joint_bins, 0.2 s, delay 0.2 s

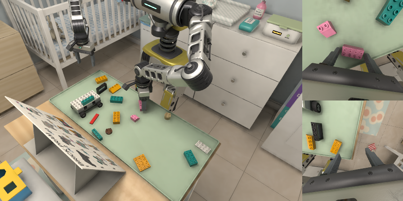R joints 81 63 -103 122 -105 75 -148, 350 -245 113, 0 0 -100, 50 -87 0, 76. L joints 76 38 -118 124 -122 67 60, 281 133 34, 0 0 -100, -57 -82 0, 76. Torso joints 458. Base. Camera 789 657 787, -52 -48 -71, -71 71 4

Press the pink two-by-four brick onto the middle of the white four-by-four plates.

128 128 128 128 128 128 128 175 128 128 128 128 128 128 128 175 128 128 128 128
